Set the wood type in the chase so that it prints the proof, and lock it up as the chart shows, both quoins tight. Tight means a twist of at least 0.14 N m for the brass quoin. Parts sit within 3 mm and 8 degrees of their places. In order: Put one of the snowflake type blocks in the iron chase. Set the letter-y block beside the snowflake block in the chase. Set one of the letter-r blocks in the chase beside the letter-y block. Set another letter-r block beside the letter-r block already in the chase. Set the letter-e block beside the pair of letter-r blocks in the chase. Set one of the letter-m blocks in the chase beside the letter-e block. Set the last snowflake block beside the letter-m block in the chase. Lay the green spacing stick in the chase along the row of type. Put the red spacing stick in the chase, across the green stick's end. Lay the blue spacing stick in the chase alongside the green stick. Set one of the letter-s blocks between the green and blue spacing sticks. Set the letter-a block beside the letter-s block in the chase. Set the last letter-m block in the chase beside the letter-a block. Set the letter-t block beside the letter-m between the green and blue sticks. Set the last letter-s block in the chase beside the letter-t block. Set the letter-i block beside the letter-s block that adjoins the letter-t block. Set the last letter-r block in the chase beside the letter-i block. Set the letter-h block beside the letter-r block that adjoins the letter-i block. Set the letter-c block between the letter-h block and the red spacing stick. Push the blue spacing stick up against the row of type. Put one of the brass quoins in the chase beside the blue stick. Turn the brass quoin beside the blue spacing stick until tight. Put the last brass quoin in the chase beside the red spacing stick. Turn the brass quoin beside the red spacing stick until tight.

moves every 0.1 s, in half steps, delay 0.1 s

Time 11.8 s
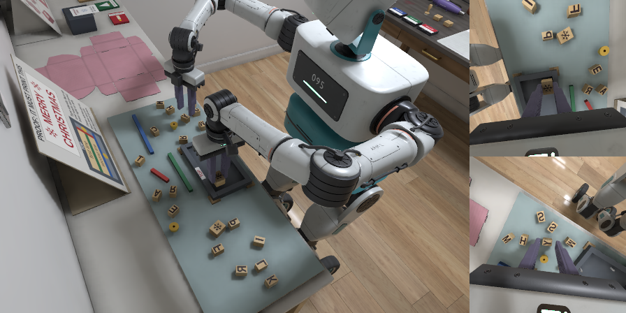C549 R469693469500600500580500440040e494622540 L498690396501600500413501450027e547612340

hold
hold
hold
L500506500
R499502498 L500512500
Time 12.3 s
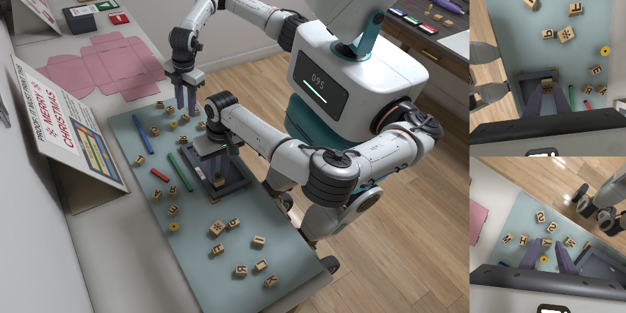C549 R469693469500600500580500440040e494622540 L498690396500600500414499449027e547613340

R497510500 L500520500
R497520500 L500528500
R499524498 L500528500
R500524500 L500520500
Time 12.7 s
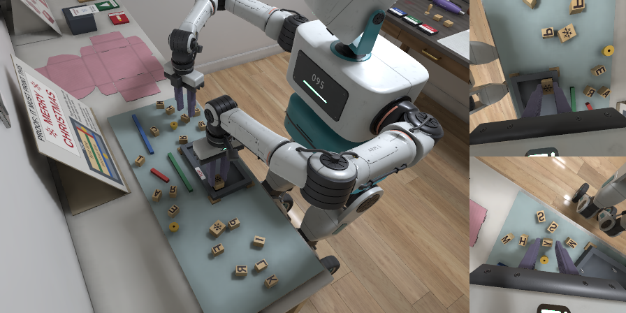C549 R469694469500600500580500440040e494623540 L498694396500600500414500450027e547615340

R500520500 L498510497
R500514500 L498504494
L499500496502498499500
R500502500 L500500497
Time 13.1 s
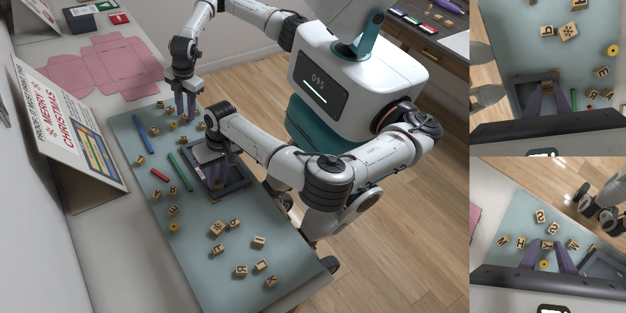C549 R469699469500600500580500440040e493624540 L498697396500600500414500450027e547616340

hold
R500500500500500500484 L499500498498500501514
L499500498498500501507
hold
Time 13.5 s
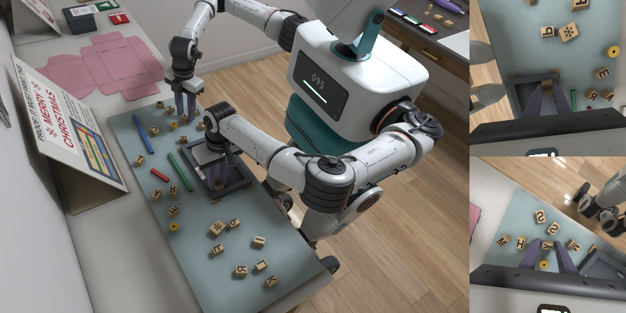C549 R469700469500600500580500440040e493624540 L498698395500600501414500449027e547617340

hold
hold
hold
hold
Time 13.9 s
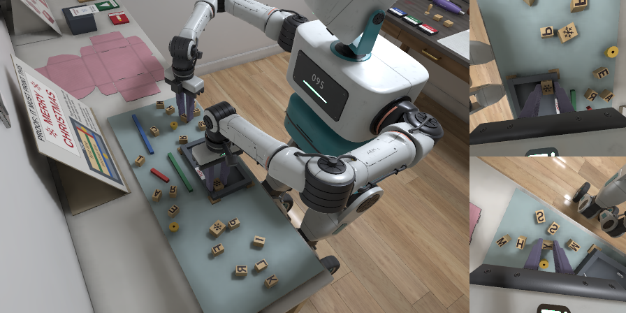C549 R469699469500600500580500440027e493624540 L498698395500600500414500449034e547617340

R500500500500500500496
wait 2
R500486500 L501490502
R500472497 L502480499500502500506
R502460496500498500500 L503476485500504500500
R504454486500492500500 L509478467500508500500
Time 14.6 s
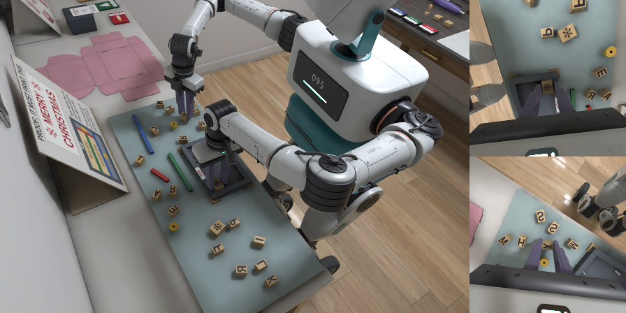C549 R469696469500600500580500440027e493623540 L498695395500600500414500449034e547615339

R514466460500480500500 L519488434500516500500
R526484433502466499500e464482449 L527496402502522499500
R535494403500452500500e453478422 L532500380500526497500
R543498384499442498500e449482400 L537502370499530498500
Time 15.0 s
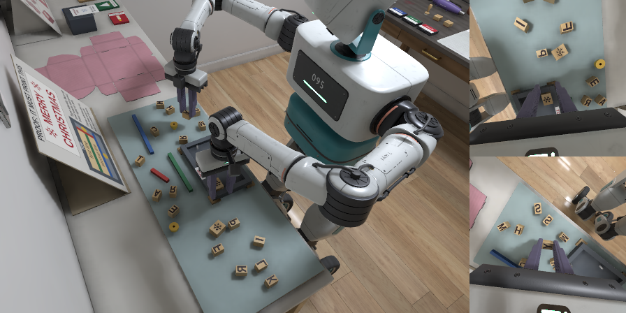C549 R472689461500600500588500453027e489620534 L502692381499600500409500459040e556615329

R548500377499438498500e452490385 L539500369500532500500
R548500374497436500500e462490382 L536500369500530500500
R548500374497436500500 L533500379499528498500
R548500377497438500500 L531500391499526498500
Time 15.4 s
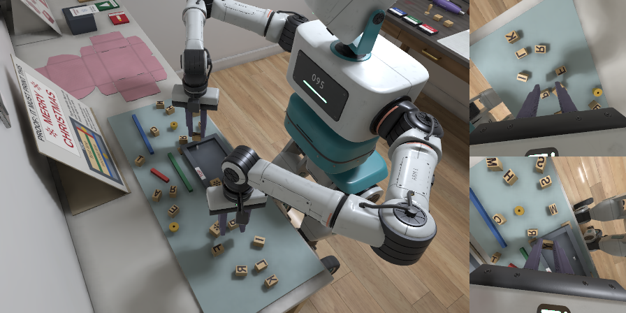C549 R481689438500600501600500492027e479617509 L509692356500600501402500479040e575616315

R544500383497442500500 L522502421499520498500
R537500396498448501500 L513500452497512500500
R527502428498462501500 L505500478
R515504458497478500500
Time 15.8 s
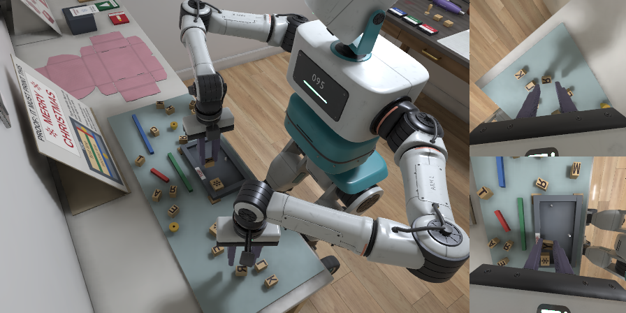C549 R492689409500600501591499542027e477617482 L515693335500600501400500497040e586618311

R505506481497490500500 L500500500500500500500
R501506494
R500504500
hold
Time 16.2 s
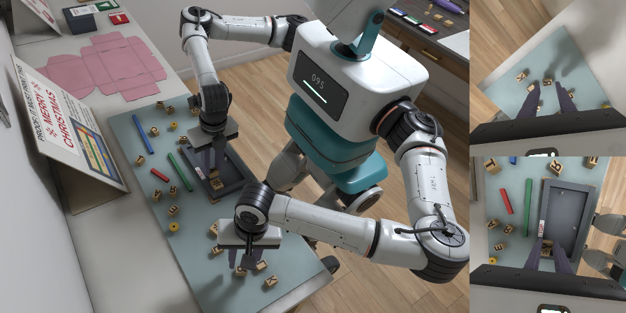C549 R494690403500600500586500551027e478618476 L515693334500600500400500497040e587618310

hold
R498504501
R498510501
R500520500
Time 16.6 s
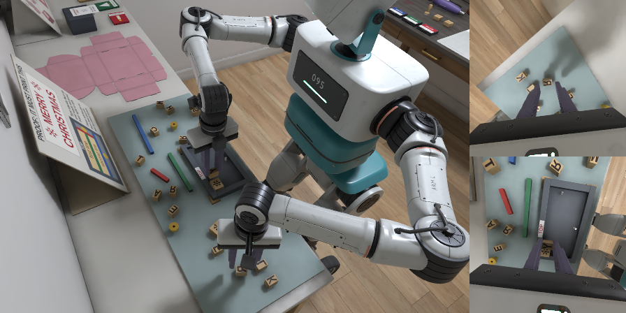C549 R494691403500600500586500551027e478618476 L515693334500600500400500497040e587618310

R500528500
R500526500
R500520500
R499512496
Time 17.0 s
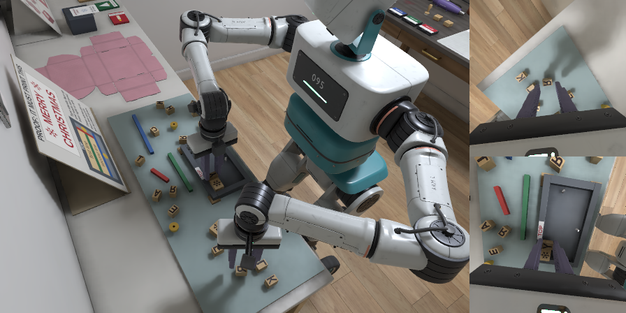C549 R494696403500600500586500551027e478621476 L515693334500600500400500497040e587618310

R498504494500500500514
R499500496500500500507
hold
hold
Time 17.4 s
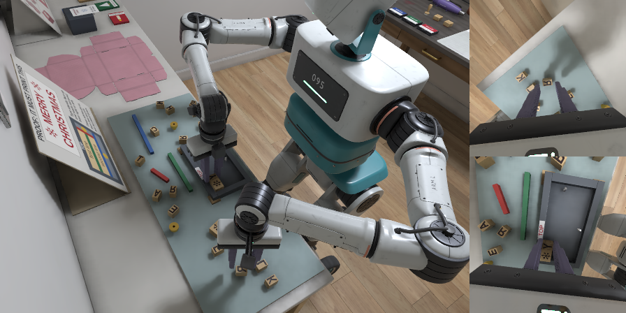C549 R494697402500600500586500551027e478622475 L515692334500600500400500497040e587618310

hold
hold
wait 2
R500490500
R500480503500502500506
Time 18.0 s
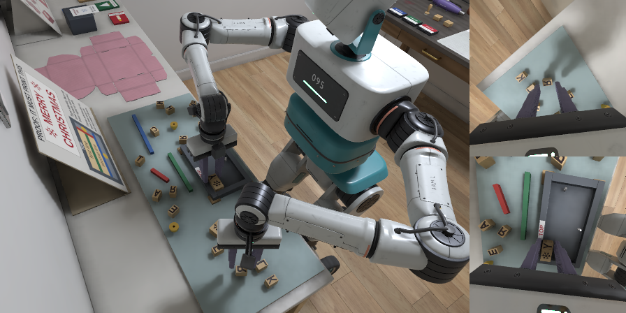C549 R494697402500600500586500551034e478622475 L515693334500600500400500497040e587618310

R493478513500504500500e500478513
R482480529500508500500e497482531
R464486557500518500500
R447496584502526499500
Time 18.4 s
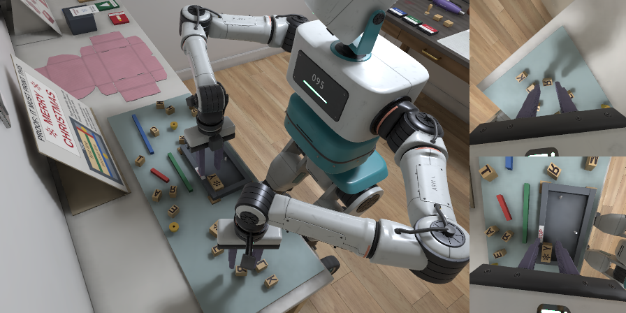C549 R491692407500600499589500546040e478618479 L515692334500600500400500497040e587618310

R437502601502532499500
R432500608500534500500
R436500605501532502500
R444500593503528500500
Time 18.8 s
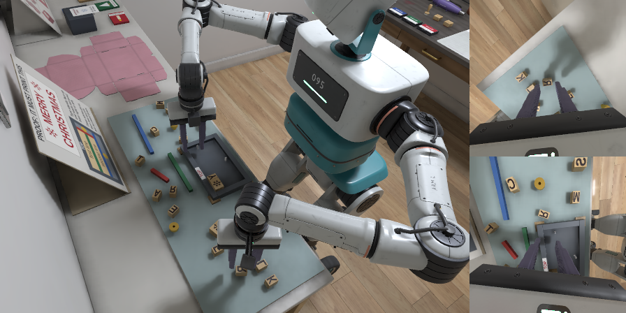C549 R477692429500600499597500523040e477619502 L515693334500600500400500497040e587618310

R458500567502522499500
R474500541500514500500e512494534
R488500520e506494513
hold
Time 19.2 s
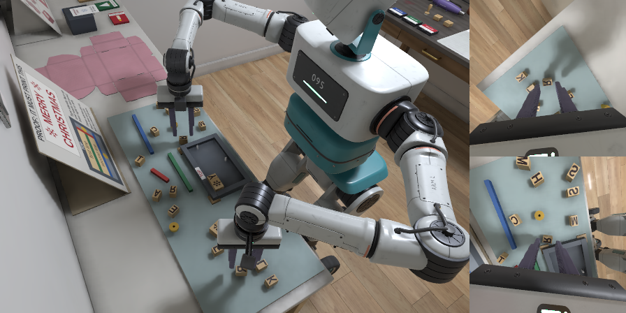C549 R469693442500600499600500509040e481619516 L515693334500600500400500497040e587618310

hold
hold
R500510500
R500522500
